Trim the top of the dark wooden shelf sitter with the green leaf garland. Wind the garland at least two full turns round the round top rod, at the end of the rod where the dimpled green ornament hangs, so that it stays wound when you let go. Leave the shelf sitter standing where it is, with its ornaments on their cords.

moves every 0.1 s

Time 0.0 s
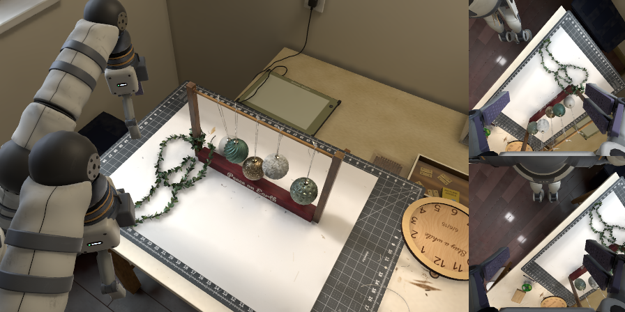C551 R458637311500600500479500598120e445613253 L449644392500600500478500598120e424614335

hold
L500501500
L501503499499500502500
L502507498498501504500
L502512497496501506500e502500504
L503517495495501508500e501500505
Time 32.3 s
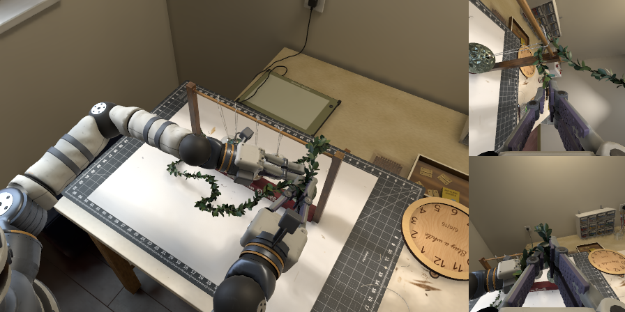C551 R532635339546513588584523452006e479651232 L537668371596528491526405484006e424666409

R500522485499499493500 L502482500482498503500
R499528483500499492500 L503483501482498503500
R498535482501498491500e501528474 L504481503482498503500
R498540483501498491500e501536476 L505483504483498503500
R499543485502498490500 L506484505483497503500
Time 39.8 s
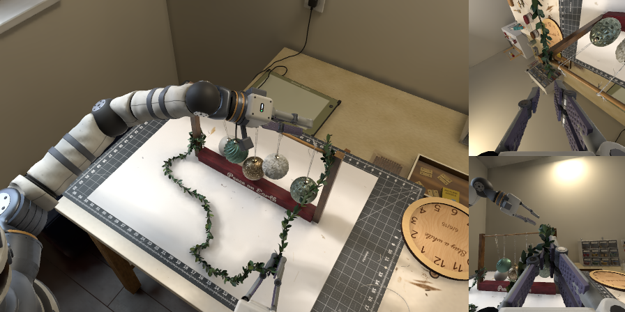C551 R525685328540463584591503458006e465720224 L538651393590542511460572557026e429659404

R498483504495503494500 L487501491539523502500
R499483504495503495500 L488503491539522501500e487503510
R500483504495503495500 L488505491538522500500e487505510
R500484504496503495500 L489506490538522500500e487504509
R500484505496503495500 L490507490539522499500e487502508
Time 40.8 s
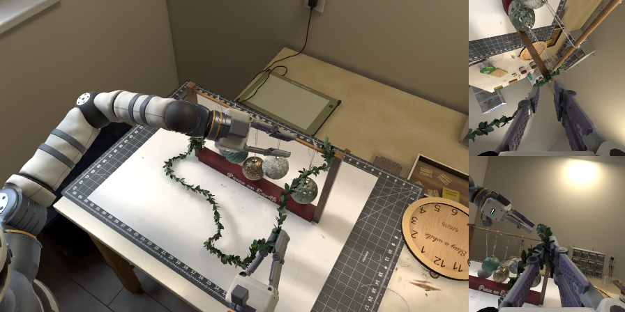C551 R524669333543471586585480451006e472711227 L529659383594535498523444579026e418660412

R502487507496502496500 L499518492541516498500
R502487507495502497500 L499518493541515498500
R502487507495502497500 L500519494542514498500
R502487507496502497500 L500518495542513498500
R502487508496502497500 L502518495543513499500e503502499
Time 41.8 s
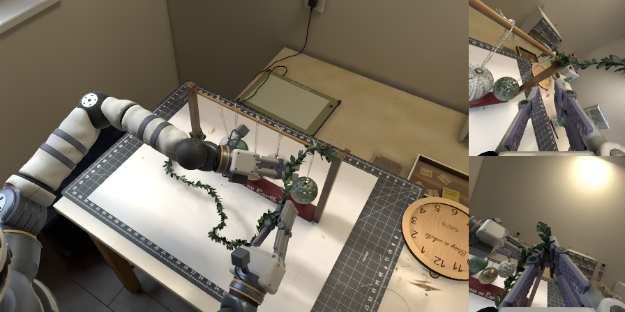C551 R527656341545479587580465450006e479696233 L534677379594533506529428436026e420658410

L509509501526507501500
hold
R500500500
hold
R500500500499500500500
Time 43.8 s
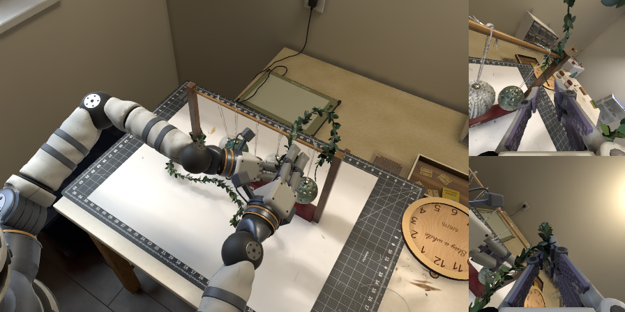C551 R533647367545504589552418478006e477651254 L536679379594532507526439425026e422657408

R513495518498501500500
R512490511499502499500
R506491505
hold
R501499500
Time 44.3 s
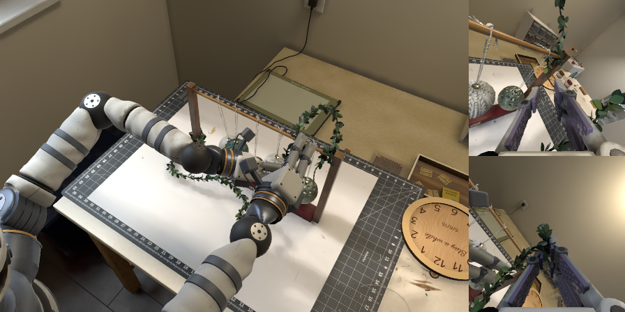C551 R536644371546505588551417478006e468640267 L536679379594533507526439425026e422657408

L500500500
hold
hold
hold
hold
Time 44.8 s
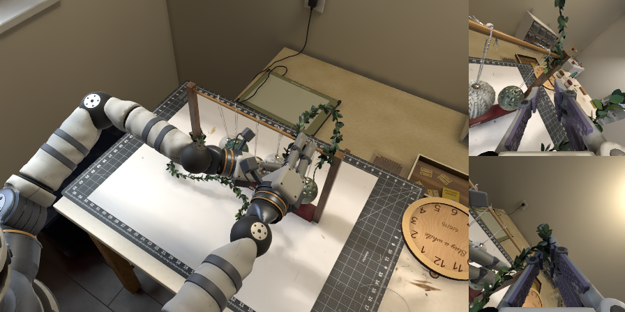C551 R537644371546505588551417478006e468640267 L536679379594532507526439425026e422657408

hold
hold
hold
hold
hold
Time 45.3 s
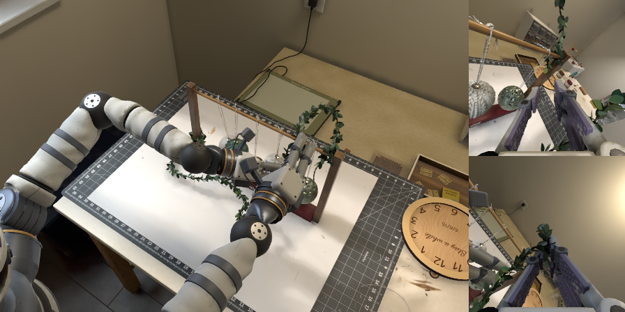C551 R536644371546505588551417478006e468640267 L536679379594532507526439425026e422657408

hold
hold
L501500500490499499500
L503500500480499499500e498510504
L504501500475498499500
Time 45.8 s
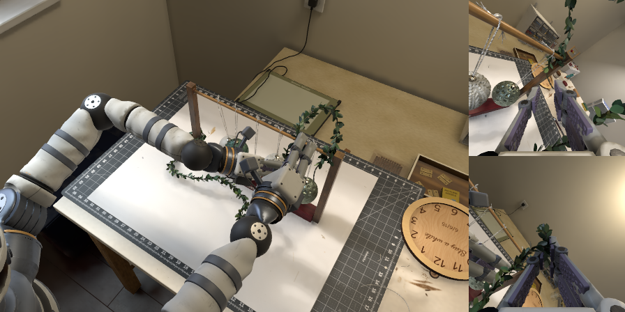C551 R536644371546505588551417478006e468640267 L536679379595532502527426438026e422659409

L505501499475498498500
L507500499475498498500
L510501500475498499500
L514502500478498499500
L517503499482499498500
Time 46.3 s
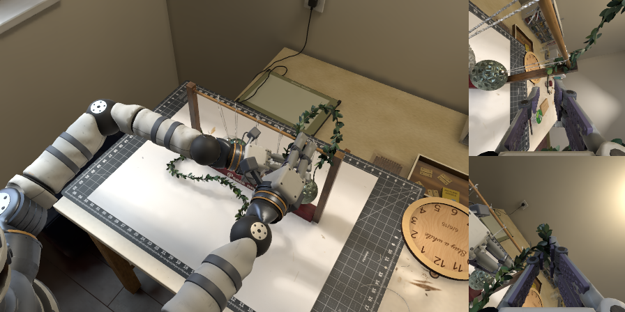C551 R536644371546505588551417478006e468640267 L542679379595529493526407475026e424663409

L519505498489499499500
L520505498496500499474
L513503498
hold
hold
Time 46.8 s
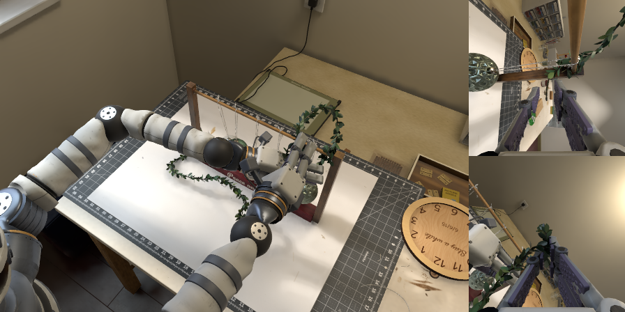C551 R536644371546505588551417478006e468640267 L548681378596527491525405482026e429665406

hold
hold
hold
hold
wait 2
R498503496502500504500 L500500501499499501500
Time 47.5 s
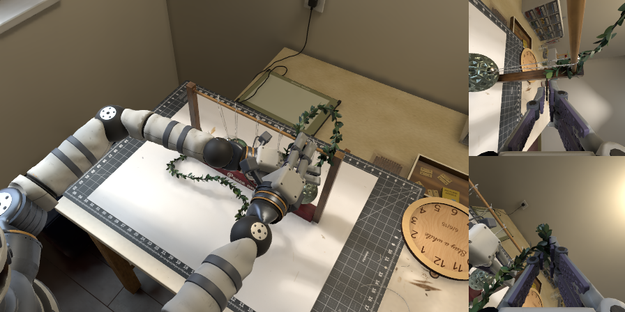C551 R536645371546505588552417478006e468640267 L548681378596527491525405482006e429665406

R495506494505501508500
R494505491506501510500 L501500501
R494504487508500512500 L501500501
R492505484510501514500 L500498501499500500500
R492507482511501514500
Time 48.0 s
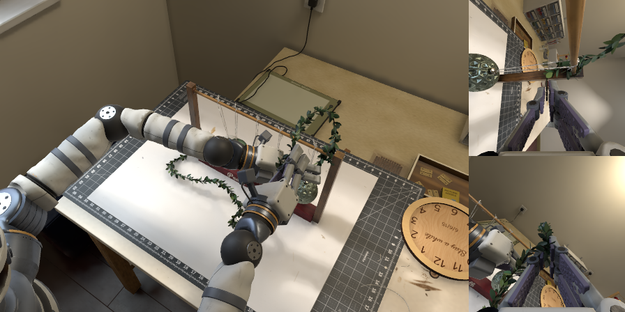C551 R533648365548504588567434467006e478654254 L548680379596528491526405483006e429665405

R493509482510501514500 L500498500
R493511483509500513500 L500498501499500501500
R493512483509500512500 L500498501
R494514483508500511500 L500498501
R495516483507500509500 L500498500499499500500
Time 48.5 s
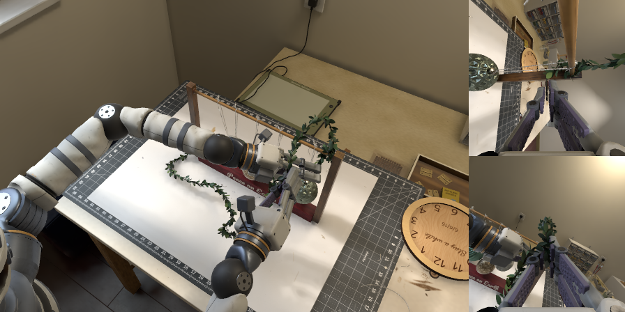C551 R530653355548501588579456457006e483669243 L548680379595528491527405484006e429664405

R495517484506500507500 L500497501
R495517485505500506500
R495518485504499505500 L500498501
R496520485503499503500
R497521484503498502500 L500498501499500500500
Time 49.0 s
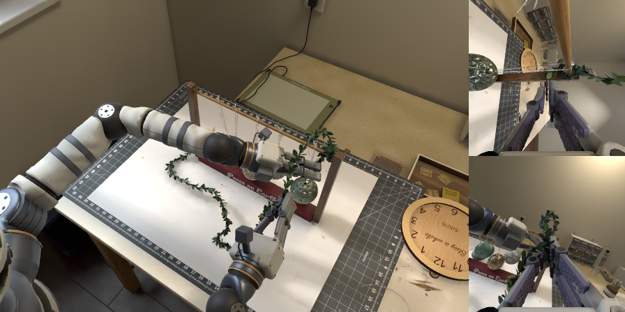C551 R528662347548499588582466454006e482681235 L548679380596528491527405485006e429663405

R498522484502498502500 L500498501
R500523484502497502500 L500498501
R501524484502497502500 L500498501
R502525484502496501500 L500498501499499500500
R503525484502496501500 L500498501
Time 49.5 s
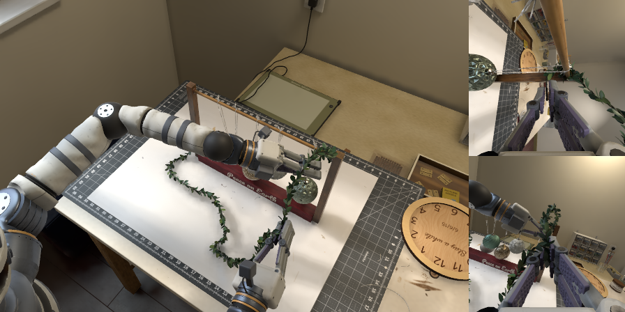C551 R528674338543496590585470458006e480690225 L548677380596528491527405487006e429663405

R505526484502496500500 L500498501
R506526484501496500500
R507527484501495500500 L500498501499500500500
R507527485501495500500
R505520489
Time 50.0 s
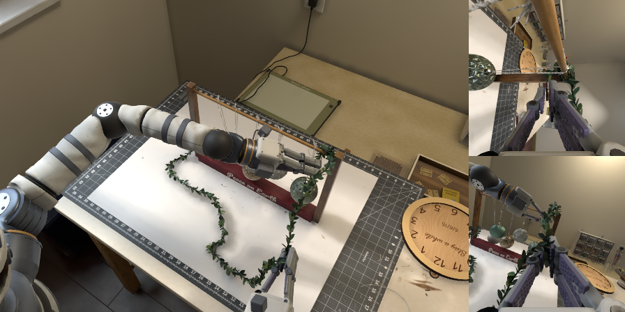C551 R531688330536494593588471464006e477691218 L548677381596528491527404488006e428662405

R503509495
R501502499499499500500 L500499500
hold
R500499500500500500500
hold
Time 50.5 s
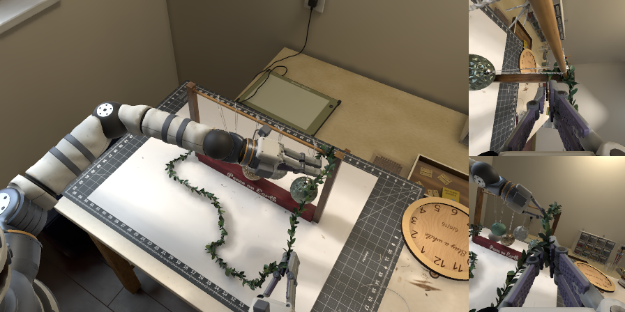C551 R532689329536494593589470464006e477690217 L548676381596528491527404488006e428662405

R499500501
hold
R501500502 L500499500498499500500e499504501
R504498505 L498496499491497501500e498505502
R507497509500501499500 L496494498484496502500
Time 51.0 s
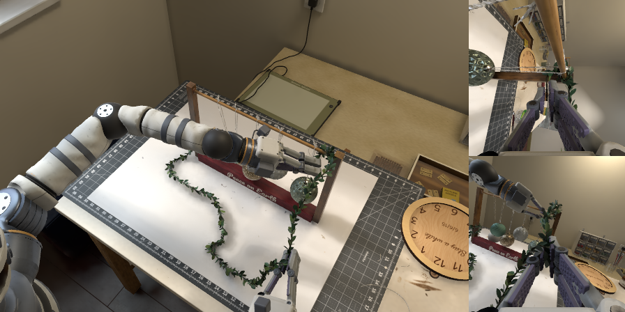C551 R533688331535494593589470464006e478690218 L547675380596528492528404497006e428663406

R509497511 L495493497481495502500
R508496511500502499500 L496491497481495501500
R508497509 L497491498482495501500
R507499508 L497491499482495502500
R506499508500501499500 L497490500482495502500
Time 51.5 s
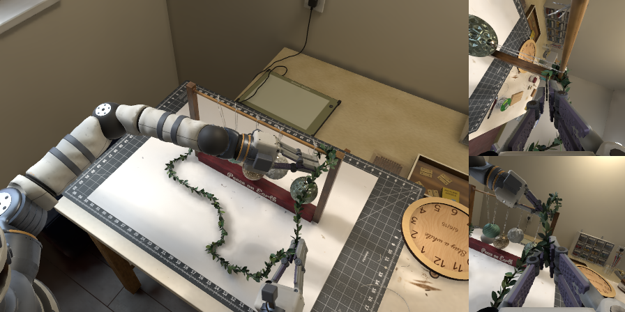C551 R537687336537493593588469463006e480689224 L545671379596528491529410532006e427664407

R506499507 L497490501481495502500
R505500506500502499500 L498490501481495502500
R504501505 L499491502481494502500
R504502503500501498500 L499491502481494502500e501504500
R503502502500501498500 L499491503481495502500
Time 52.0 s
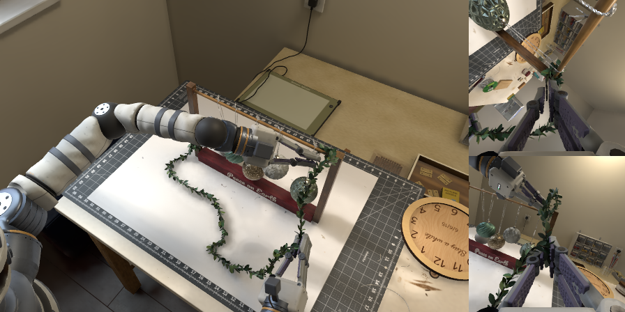C551 R539687338539492592586467461006e480690228 L544666380596528491527427563006e427664407

R501503501500501498500 L499491504481495503500
R501503499500501498500 L499490504480494503500
R500504498500501498500 L500490504480494503500
R500506499500501498500 L501491505480494503500
R500506499500501497500 L501491506480494503500
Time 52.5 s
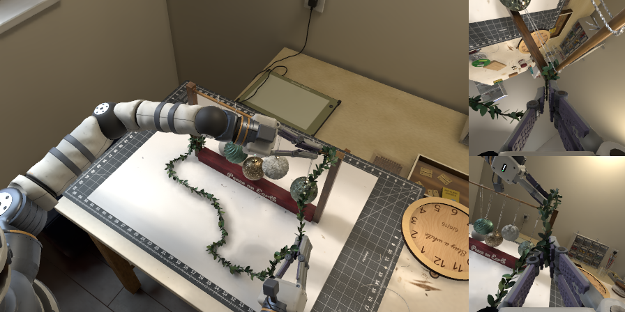C551 R539690338540491591584464460006e480694229 L545661383595529490522456587006e427664406

R500507499500501497500 L501491505479494504500
R500507498500501497500 L503492506479493504500
R500508499500501497500 L504492506479493503500e506501496
R501508499500501497500 L504493506478492503500e506501496
R501508500500501497500 L504493507478491504500e506499495
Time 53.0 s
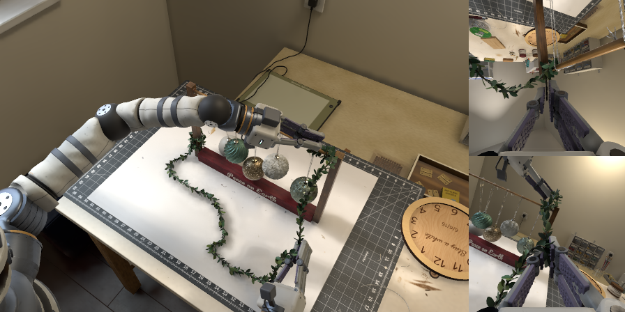C551 R539694338541489591581459458006e478699229 L546657386594532490512495599006e430663405

R501507501500501497500 L505492507479491504500
R501507501 L505493508479490503500
R502507502500501499500 L506495508479490503500
R503507502500501499500 L506495509479489503500
R503508503500501499500 L507496509478489504500
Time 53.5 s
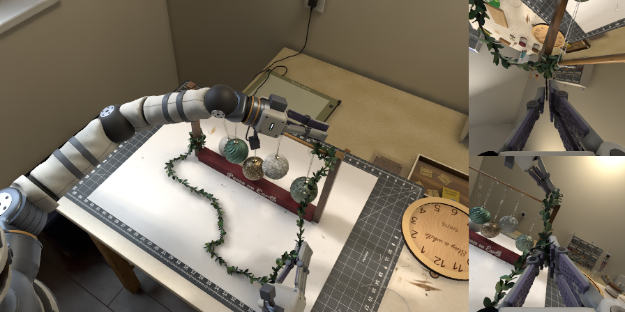C551 R540697339542488590579456457006e477702231 L549654390594535494493534594006e433661401

R504508503500501499500 L507497509478489503500
R504507503 L507498510478488503500
R504507503500501499500 L507500510479488502500
R504507504 L507503509481489502500e508502492
R505507504500501499500 L507505509484491502500
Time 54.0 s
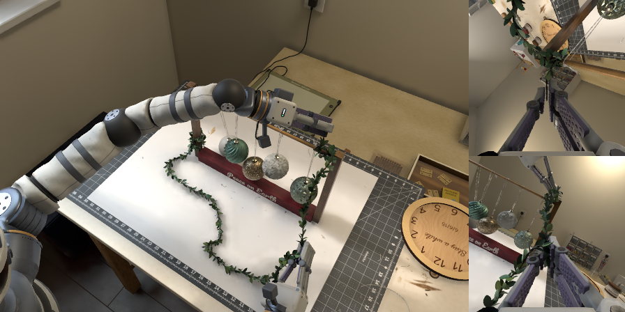C551 R543701340543487589578455456006e477704235 L553655395592538499474565572006e437660397

R506508505 L507507507489493502500
R506508505 L507509506494494502500
R507507505500501499500 L506510505498496502500
R507507506 L505510504501498502500
R507507507 L505511503505500502500
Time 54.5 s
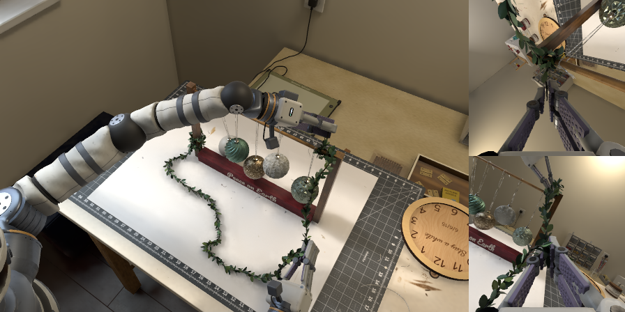C551 R546705343543486589577454455006e477705241 L556659398591541503467568565006e441660393

R508506507500501500500 L505512500508501502500
R508506507 L504512499510502502500
R507505506 L503510498510502502500
R504502504 L501505498506502502500
R502501501
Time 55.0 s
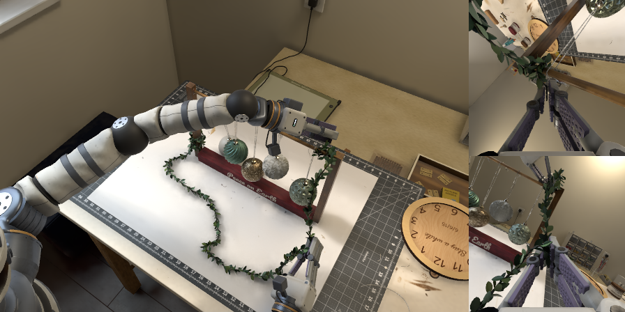C551 R549707346544486589576454455006e476704248 L558664398590544506467558575006e442661392

hold
hold
hold
hold
hold
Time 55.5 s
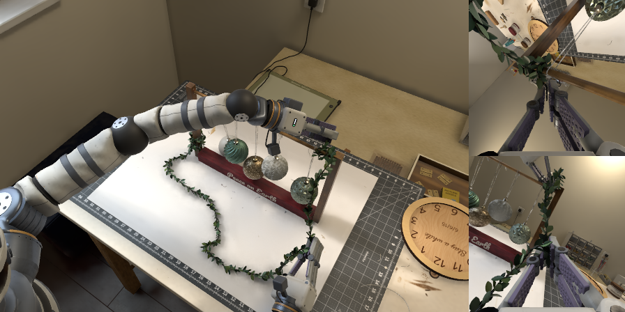C551 R549707346544486589576454455006e477703248 L558664398590544506467558575006e442661392

hold
hold
hold
hold
hold
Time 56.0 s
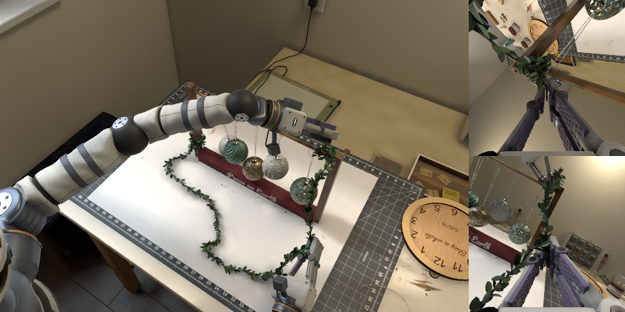C551 R549707346544486589576454455006e476703248 L558664397590544506467558575006e442661392

hold
R502502505496500499500
R504503508493501498536
R504502507
L500501500
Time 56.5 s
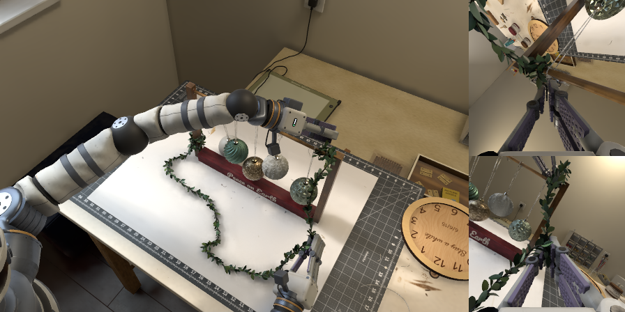C551 R550708349544490589575450457013e477701251 L558664398590544506467558575006e442661392

R501500500499500500500
L500500500
hold
R499501500499500500500
R498506497493500499500
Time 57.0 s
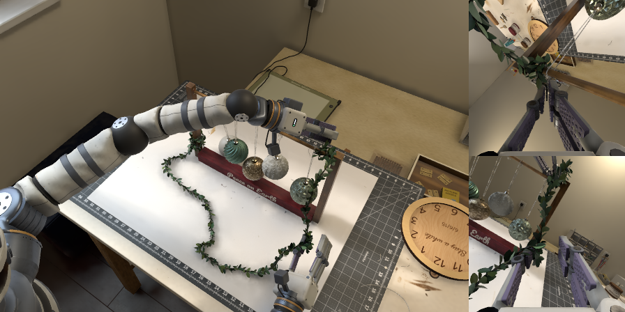C551 R550709348544492589575449458042e477701251 L558664398590544506467558575006e442661392

R496512494486500498500
R494514489483500497500
R492513485483499497500
R491509481483498497500
R491505479484498497500
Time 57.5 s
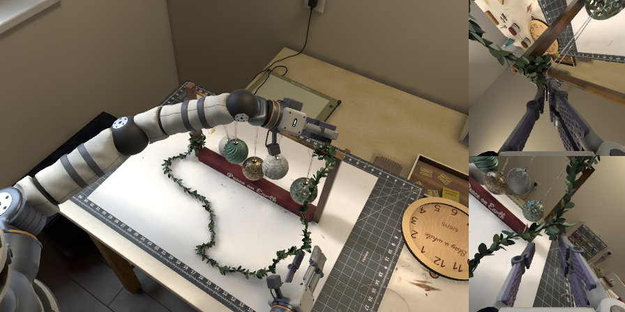C551 R547714341544516588572435476042e481692239 L558664398590544505467558575006e442661392

R491502480487498498500
R492500483490498498500
R495499489493498499500
hold
hold
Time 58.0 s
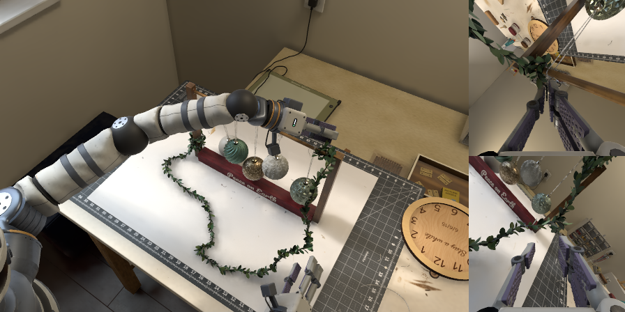C551 R544715335543526587570430486042e482682232 L558664398590544506467558575006e442661392

hold
hold
hold
hold
hold
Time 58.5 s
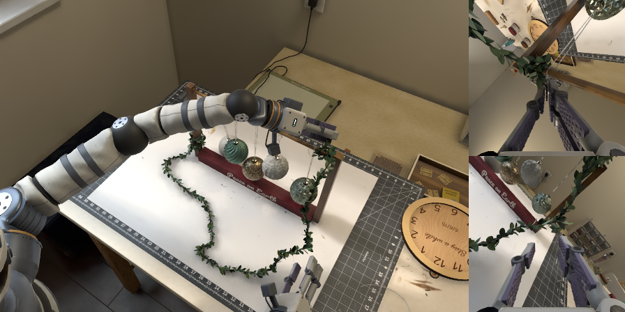C551 R544714335543526587571430486043e482681232 L558664397590544506467558575006e442661392

hold
hold
hold
hold
hold
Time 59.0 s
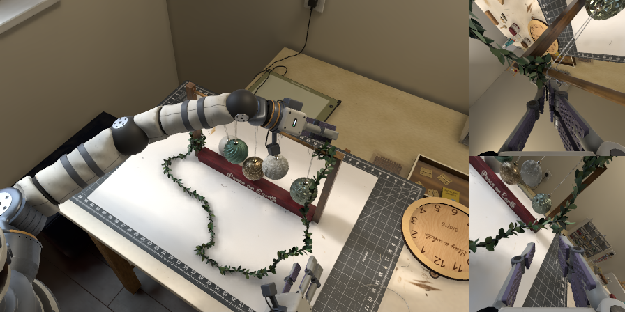C551 R544714335543526587571430486043e482681232 L558664397590544506467558575006e442661392

hold
hold
hold
hold
hold
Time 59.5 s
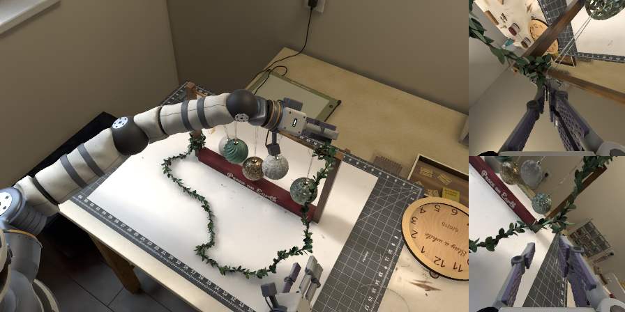C551 R544714335543526587571430486043e482681232 L558664397590544506467558575006e442661392

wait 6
L500500500500500500517
hold
hold
hold
hold
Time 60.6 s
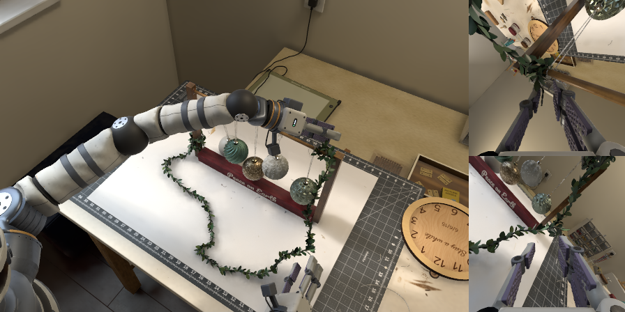C551 R544714335543526587571430486043e482681232 L558664397590544506467558575023e442661392

hold
L499499500500500500511
L495495499
L489490498
L482485499
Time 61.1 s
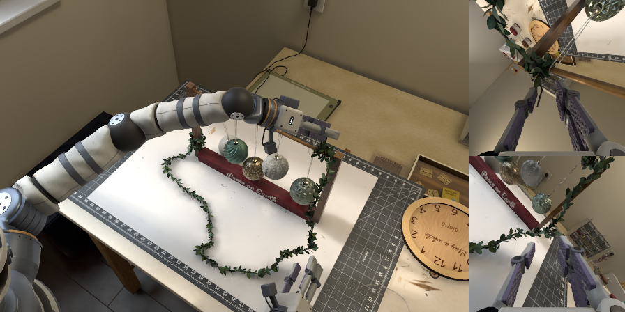C551 R544714335543526587571430486043e482681232 L555661397590544506467558575034e440660394

L477482501e483497517
L474480501e482496517
L476483501e484496514
L486489500
hold
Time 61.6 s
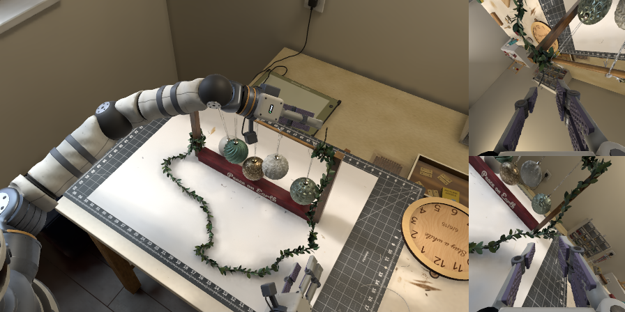C551 R544714335543526587570430486042e482681232 L544653397590544506467558575034e432658401

L500501500
L500500500
hold
hold
hold
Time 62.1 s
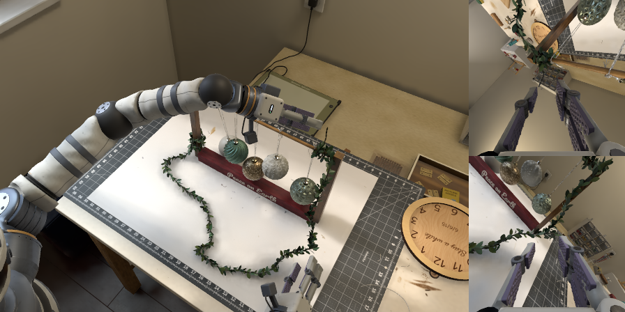C551 R544714335543526587571431486042e482681232 L544653397590544506467558575034e432658401

hold
hold
hold
hold
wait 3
R496496488 L486490499
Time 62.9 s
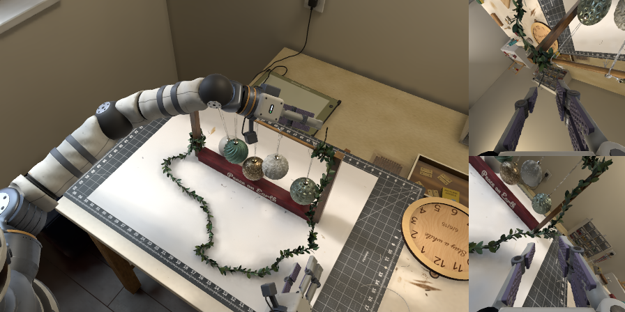C551 R544714335543526587571430486042e482681232 L544653397590544506467558575034e432658401

R493491476 L473481497
R492486470501501500500 L465476495
R493486471 L465479494
R495485473 L466481494e481495511
R496482474 L465481492e482497510
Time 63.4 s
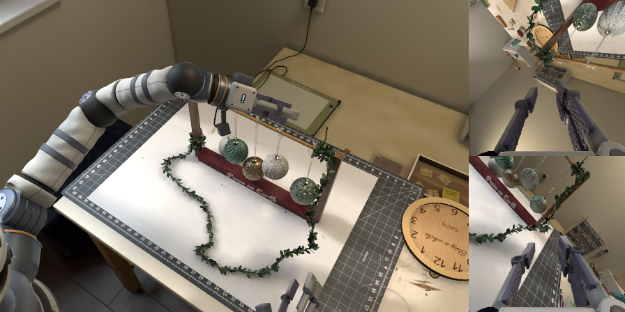C551 R541708322544525586570431484043e479677217 L528643395590543506467558575034e422654408

R497480474 L464482491
R498480477 L466484491
R499487486 L478491494
R500495494
L500500500
